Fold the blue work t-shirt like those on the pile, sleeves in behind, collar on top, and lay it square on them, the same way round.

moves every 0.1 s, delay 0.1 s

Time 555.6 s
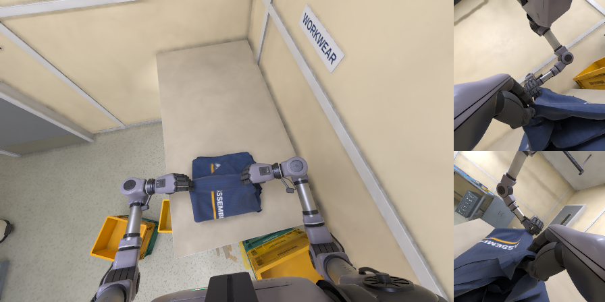C568 R518673280453588495412453491001t515542623i521558625m505557625r489551621l471552609e580651213 L455672274574567507433574493000t516453621i521441626m505442626r489450622l471449609e414649196

R502500488 L501500489 B512500500
R502500490 L502500490 B511500500
R501500491 L501500491 B509500500
R501500492 L501500492 B508500500
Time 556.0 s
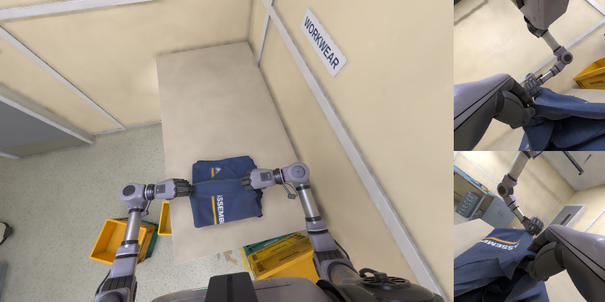C568 R519673275453588495412453491001t515542623i521558625m505557625r489551621l471552609e582650208 L456673269574567507433574493000t516453621i521441626m505442626r489450622l471449609e414648191

R501500493 L501500493 B507500500
R501500495 L501500495 B505500500
R500500497 L500500497 B503500500
R500500498 L500500497 B502500500
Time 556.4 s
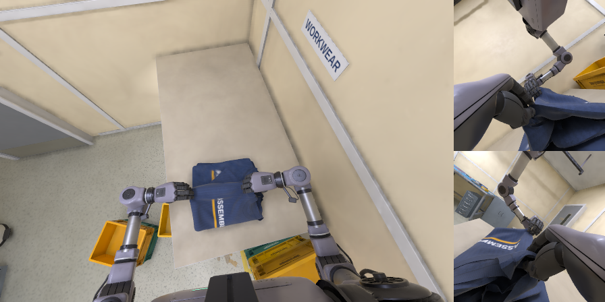C568 R519673272453588495412453491001t515542623i521558625m505557625r489551621l471552609e583649205 L456673266574567507433574493000t516453621i521441626m505442626r489450622l471449609e413647188

hold
hold
R500500499
hold
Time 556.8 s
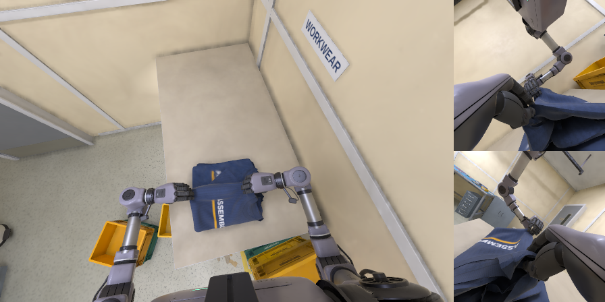C568 R519673271453588495412453491001t515542623i521558625m505557625r489551621l471552609e583649205 L456673265574567507433574493000t516453621i521441626m505442626r489450622l471449609e413647187

hold
R501504502498499500500 L501505502498502499500
R502509503497498500500 L502509503496504499500
R502510505496498499500 L502510505496505499500
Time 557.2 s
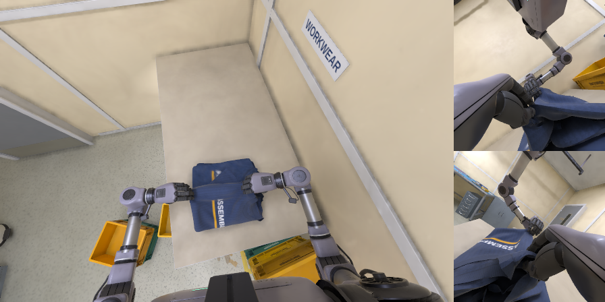C568 R519673271453588493412453491001t515542623i521558625m505557625r489551621l471552609e583649205 L457674265574567505434575493000t516453621i521441626m505442626r489450622l471449609e414648189

R502510505496498499500 L501511505496505498500
R501510506496498499500 L501510506496505498500
R502510506496498499500 L501509507496506499500
R501509507496498499500 L500509507496506499500
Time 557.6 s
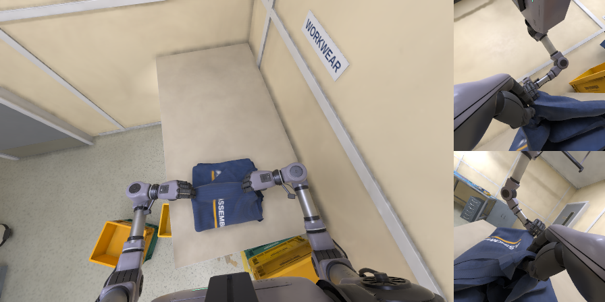C568 R520679273455588486412453491001t515542623i521558625m505557625r489551621l471552609e580651211 L457679267576564495435576493000t516453621i521441626m505442626r489450622l471449609e418650199

R500508507497498500500 L501509507496505499500
R500508508498499500500 L501508507497503500500
R501508508498499499500 L500508508
R500508509 L500508510499500501500
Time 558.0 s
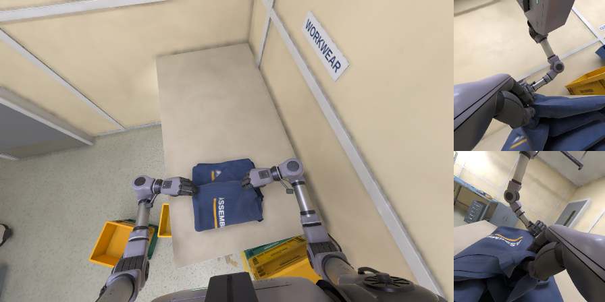C568 R521682276455587481412453491001t515542623i521558625m505557625r489551620l471552609e578651215 L458682269577563487436577494000t516453621i521441626m505442626r489450622l471449609e420651205

R499507512 L500508511499500502500
R499507513499500500500 L499507512
R499507513499499500500 L498506513500501501500
R498506513 L498506513500501502500
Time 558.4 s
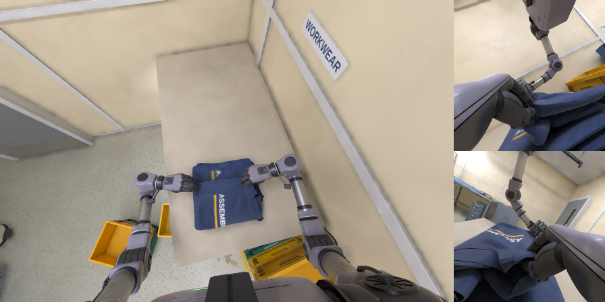C568 R520685281456587479412453491001t515542623i521558625m505557625r489551620l471552609e575652220 L458685274576564486435575493000t516453621i521441626m505442626r489450622l471449609e421651211

R499505513 L498505514
R499505513 L499505513500499502500
R498504514 L499504513
R498504514 L498504514501499502500
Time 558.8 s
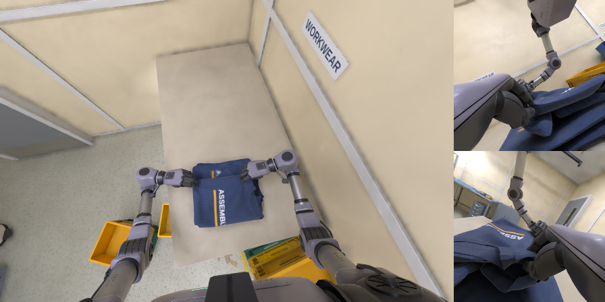C568 R520688287456587478412453491001t516542623i521558625m505557625r489551620l471552609e573651228 L457688281574566486433574493000t516453621i521441626m505442626r489450622l471449609e421649220

R498504515 L498504514502499502500
R498504515 L498504515501498502500
R498503516 L498503515501498502500
R498502516 L497502515501499502500
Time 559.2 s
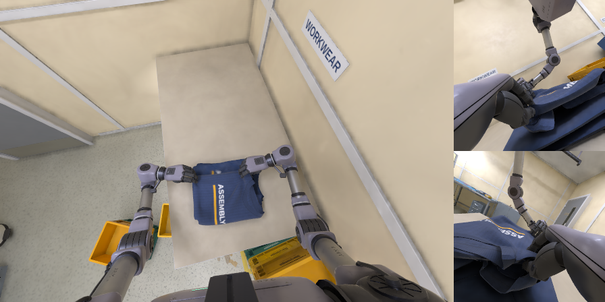C568 R519690293456587478412453491001t516542623i521558625m505557625r489551620l471552609e571651233 L456690286573567488432573493000t516453621i521441626m505442626r489450622l471449609e421648224

R498502515 L497502515501499502500
R498501510 L498501510501499502500
hold
hold
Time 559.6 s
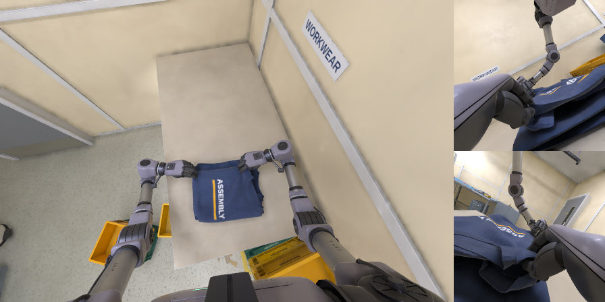C568 R518691299456587479412453491001t516542623i521558625m505557625r489551620l471552609e569650238 L455691292571569490430571493000t516453621i521441626m505442626r489450622l471449609e421647229

hold
R500500500499500500500
hold
hold
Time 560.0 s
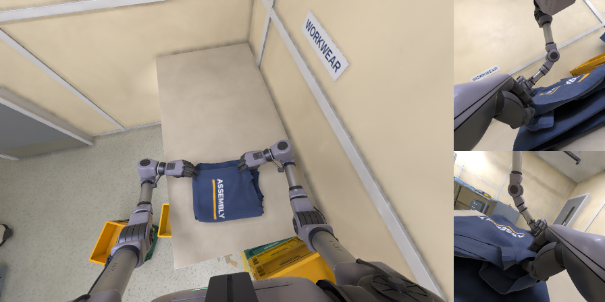C568 R518691298456587478412453491001t516542623i521558625m505557625r489551620l471552609e569650239 L455691292571570490430571493000t516453621i521441626m505442626r489450622l471449609e421647229

hold
R500500505501500501500 L500501505
R500501509501501502500 L499501509
R500501511501501502500 L499500511501500501500
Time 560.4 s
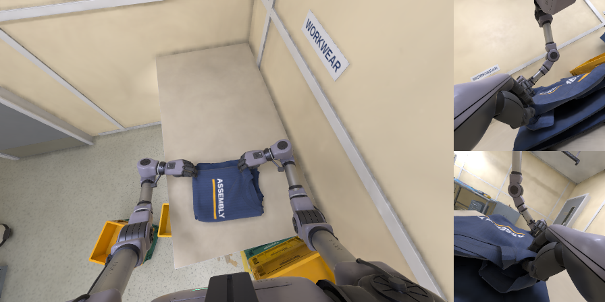C568 R518691300455587478413452491001t516542623i521558625m505557625r489551620l471552609e569649239 L455691293571570490430571493000t516453621i521441626m505442626r489450622l471449609e421646230

R500501510501501502500 L498500510501499501500
R500501509501501502500 L498501509
R499501509502501502500 L499501508500499501500
R499502508502501502500 L499501508501499502500
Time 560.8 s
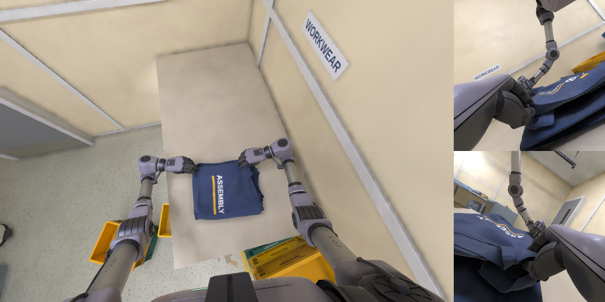C568 R518691305451585481414449491001t516542623i521558625m505557625r489551620l471552609e568648244 L454691298570571491429570492000t516453621i521441626m505442626r489450622l471449609e421644236

R500503507502501502500 L499502507502499502500
R500502507502501502500 L499503507502499502500
R500502507502501502500 L499503507501498502500
R500503507502501502500 L499502507501498502500
